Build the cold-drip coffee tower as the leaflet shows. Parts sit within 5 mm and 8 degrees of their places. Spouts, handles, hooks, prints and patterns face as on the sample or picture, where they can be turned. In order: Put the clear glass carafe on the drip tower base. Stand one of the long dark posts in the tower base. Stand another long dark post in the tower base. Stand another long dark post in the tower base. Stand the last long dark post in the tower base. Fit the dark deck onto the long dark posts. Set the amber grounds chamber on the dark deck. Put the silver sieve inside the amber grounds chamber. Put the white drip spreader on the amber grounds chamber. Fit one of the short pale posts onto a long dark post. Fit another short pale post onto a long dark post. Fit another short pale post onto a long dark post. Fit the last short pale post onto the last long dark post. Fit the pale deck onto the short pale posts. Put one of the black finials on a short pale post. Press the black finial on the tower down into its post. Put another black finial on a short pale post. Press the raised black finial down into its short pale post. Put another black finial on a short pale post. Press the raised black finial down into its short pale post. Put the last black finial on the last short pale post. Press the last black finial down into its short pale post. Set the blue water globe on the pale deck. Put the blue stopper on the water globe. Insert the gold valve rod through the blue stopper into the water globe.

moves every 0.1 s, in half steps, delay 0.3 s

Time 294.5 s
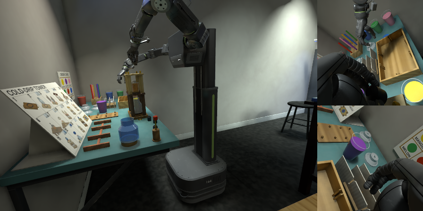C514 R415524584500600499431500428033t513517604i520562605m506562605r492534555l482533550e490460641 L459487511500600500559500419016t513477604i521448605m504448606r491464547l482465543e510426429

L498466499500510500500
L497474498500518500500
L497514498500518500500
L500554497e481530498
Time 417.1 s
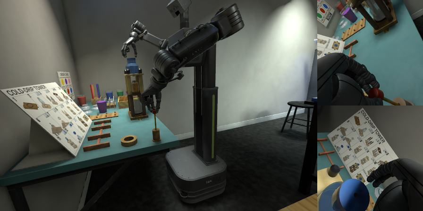C514 R455476497501600500424501435064t513501605i520578606m505578605r492534555l482533548e465424589 L492538392500600500566500425012t513474605i520449606m505449606r492466551l482467546e568464398

R482494634502500501500e544542631 L477380570l500500498
R483496630e550546620 L471392588r499499499l500499499
R486496612 L467402600m499507497
R490496587 L464408608
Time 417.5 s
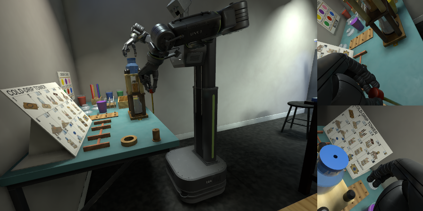C514 R452474516501600499424500435064t513501605i520578606m505578605r492533556l482533550e468427605 L490520398500600499566500425012t513473605i520449605m506449605r492466549l482466544e573463399

R493498560 L462414611t502487496r500499499l500499499
L460416613
R499500514500500500500 L460416613
L463414612
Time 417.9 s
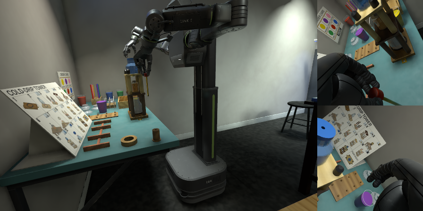C514 R450474532500600500424500435064t513501605i520578606m505578605r492533556l482533550e476434622 L484504413500600499566499424012t513473605i520449605m505449605r491466548l482465543e572461399

L463414612e436458502
L465416614e431452506
L462416614e424446511
L462416614e421444516
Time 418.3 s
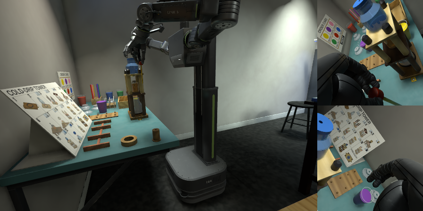C514 R449474535500600500424500435064t513501605i520578606m505578605r492533556l482533550e478436626 L478490431500600499566499424012t513473605i520449605m505449605r492465547l482465543e564457398

L462414614e415440524
L463414612e414436531
L463416612e414434538
L463416612e415432546
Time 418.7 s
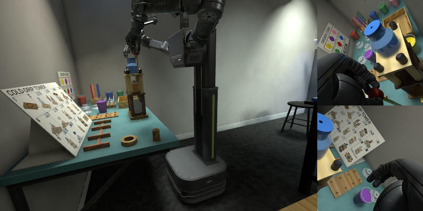C514 R449474535500600500424500435064t513501605i520578606m505578605r492533556l482533550e478436626 L471477449500600499566499424012t513473605i520449605m505449605r492465547l482465543e552448399

L462416614e416432555
L462416614e420432563
L463420612502500501500e424436568
L466434609e430442570
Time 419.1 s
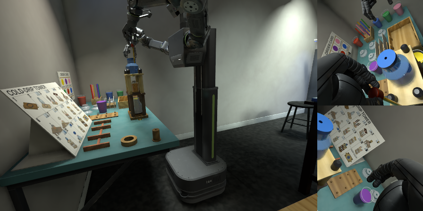C514 R449474535500600500424500435064t513501605i520578606m505578605r492533556l482533550e478436626 L465463467500600499566499424012t513473605i520449605m505449605r492465547l482465543e539438405

L473460590
L483496560
L493516530
Lt500488496r500499500
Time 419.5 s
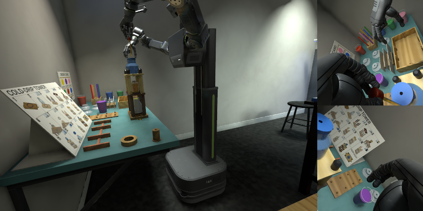C514 R449474535500600500424500435064t513501605i520578606m505578605r492533556l482533550e478436626 L458451485500600499565499424012t513473605i520449605m505449605r492465547l482465543e526427416

hold
hold
hold
hold
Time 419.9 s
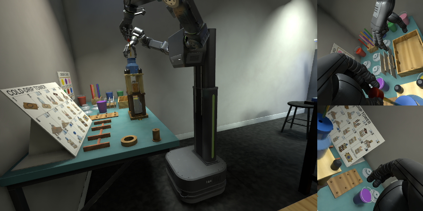C514 R449474535500600500424500435064t513501605i520578606m505578605r492533556l482533550e478436626 L457453490500600500566500424012t513473605i520449605m505449605r492464547l482465543e521425420

hold
hold
R502498497 L504502495
hold
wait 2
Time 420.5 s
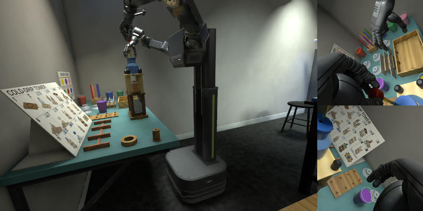C514 R449474535500600500424500435064t513501605i520578606m505578605r492533556l482533550e478436626 L457453490500600500566500424012t513473604i520449605m505449605r492464547l482465543e521425420

hold
L504502501
L503506502501500498500
L503512502
L503518500
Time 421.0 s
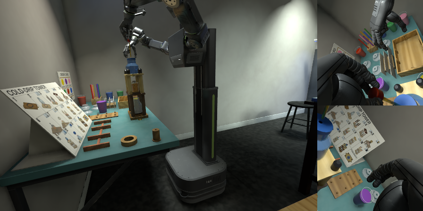C514 R449474535500600500424500435064t513501605i520578606m505578605r492533556l482533550e478436625 L457453490500600500566500424012t513473604i520449605m505449605r492464547l482465543e522425419

L503520500
L503520500
L503514500
hold
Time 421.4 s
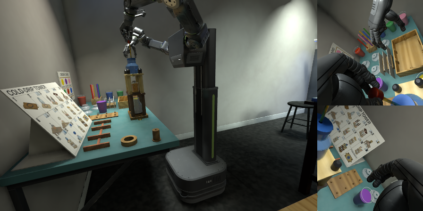C514 R449474535500600500424500435064t513501605i520578606m505578605r492533556l482533550e478436625 L457456490501600500565500424012t513473604i520449605m505449605r492464547l482465543e521426419

hold
hold
hold
L503516500t502483495i498509497m500509496
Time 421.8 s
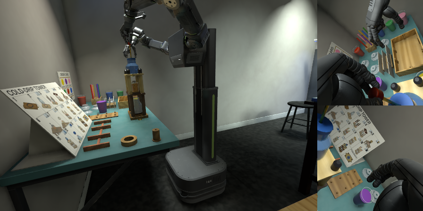C514 R449474535500600500424500435064t513501605i520578606m505578605r492533556l482533550e478436625 L457458490501600500565500424012t513473604i520449605m505449605r492464547l482465543e521427418

L503536500t502482494
L503556500m500510496e498516493
L503568500
L503574500
L503572500
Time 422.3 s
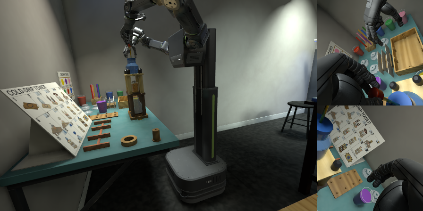C514 R449474535500600500424500435064t513501605i520578606m505578605r492533556l482533550e478436625 L457463490501600500566500424011t513473605i520449605m505449605r492464547l482465543e521429418

L503562500
L503548500
L503532500
L503520500
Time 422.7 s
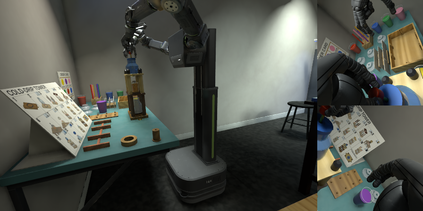C514 R449474535500600500424500435064t513501605i520578606m505578605r492533556l482533550e478436625 L457473490501600500565500424011t513473605i520449605m506449606r492464547l482465542e521432416

L502506501
L503498500
R503500500 L502496501
hold
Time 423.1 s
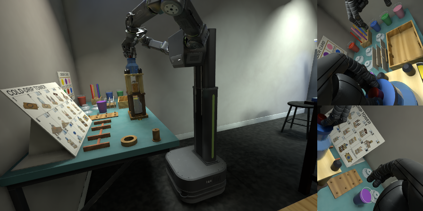C514 R449474535500600500424500435064t513501605i520578606m505578605r492533556l482533550e478436625 L457478490500600500565500424011t513473605i520449605m506449606r492464547l482465542e520434415

L503496500
hold
hold
R503498500
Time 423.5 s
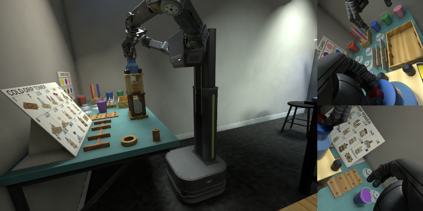C514 R449474535500600500424500435064t513501605i520578606m505578605r492533556l482533550e478436625 L456478490501600500565500424011t513473605i520449605m506449606r492464547l482465542e520435416

Lt501486496i499507498m499508497
Lt500495499i500502499m500503499
Lt500501500i500499500m500499500
Lt500501500i500498500
Lt500502500i499498500m500498500
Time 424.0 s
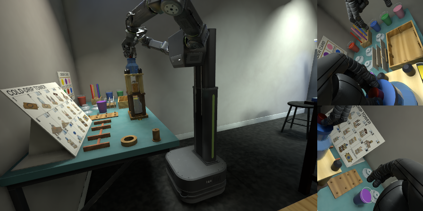C514 R449474535500600500424500435064t513501605i520578606m505578605r492533556l482533550e478436625 L457478490501600500565500424012t513473605i520449606m505449606r492464547l482465542e520434415

Lt500502500i500498500m500498500
Lt500505500i500495500m500494500r500501501l500501501
Lt500509500i500490500m500489500r500501504
Lt500514500i500485500m500486500r500501503l500502504
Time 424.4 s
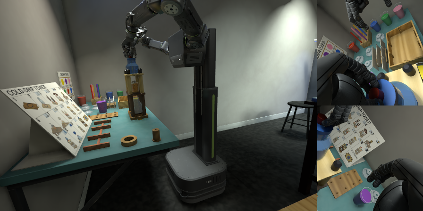C514 R449474535500600500424500435064t513501605i520578606m505578605r492533556l482533550e478436625 L457478490501600500565500424016t513476605i520447606m506447606r492464547l482465542e520434415

Lt500517499i500483499m500484499r500501506l500501503
Li500487499m500487499l501501505
Li500492500r500501504
Lt500503500m500497500l501501503
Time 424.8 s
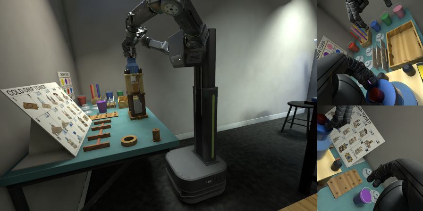C514 R449474535500600500424500435064t513501605i520578606m505578605r492533556l482533550e478436625 L457478490501600500565500424034t512484605i520438606m506437606r492465550l482466544e520434415

hold
L503496500l500500501
L504484498
L508470493e509484502
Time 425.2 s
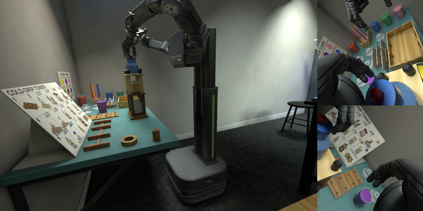C514 R449474535500600500424500435064t513501605i520578606m505578605r492533556l482533550e478436625 L457478490501600500565500424060t512497604i520424605m506424605r492467555l483467549e520434415

L524458475
L542454454
L562458431
L575464416
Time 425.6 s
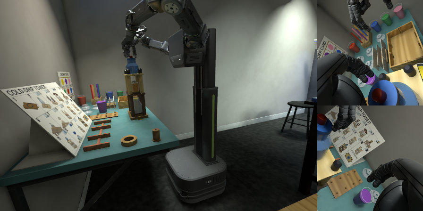C514 R449474535500600500424500435064t513501605i520578606m505578605r492533556l482533550e478436625 L457475489501600500566500424060t512497604i520424605m506424605r492467555l482467550e521434415

L578470413
L574474418
L559480434e573520470
L546484452
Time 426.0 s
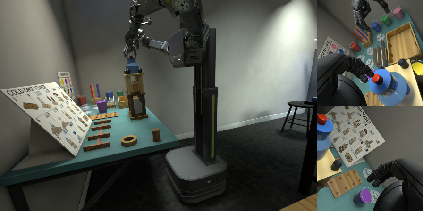C514 R449474535500600500424500435064t513501605i520578606m505578605r492533556l482533550e478436625 L466468479500600501566500425060t512497604i520424605m506424605r492467555l482467550e531434409

L529490472
hold
hold
hold
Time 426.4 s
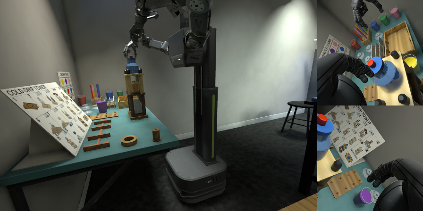C514 R449474535500600500424500435064t513501605i520578606m505578605r492533556l482533550e478436625 L475465468500600501566501425060t512497604i520424605m506424605r492467555l482467550e544438403

hold
hold
hold
L502500501
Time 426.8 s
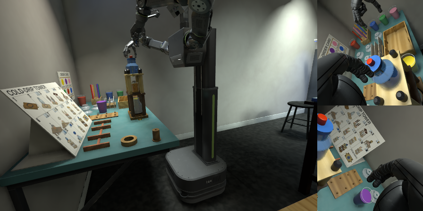C514 R449474535500600500424500435064t513501605i520578606m505578605r492533556l482533550e478436625 L476465467501600500566500424060t512497604i520424605m506424605r492467555l482467550e546439403

hold
hold
hold
hold
